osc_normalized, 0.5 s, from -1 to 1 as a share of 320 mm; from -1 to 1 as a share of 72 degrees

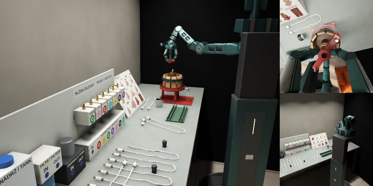R 433 481 345, 0 0 -100, 52 -85 0, 27, tips 0 -29 152, 17 10 152, -15 9 151. Base. Camera -1510 581 637, 95 8 -29, 8 -100 -1

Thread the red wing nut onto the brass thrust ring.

[-0.003, 0.005, 0.000, 0.000, -0.002, 0.000, 0.83, 0.000, 0.000, 0.000, 0.000, 0.000, 0.000, 0.000, 0.000, 0.000, -0.144, 0.005, -0.054]
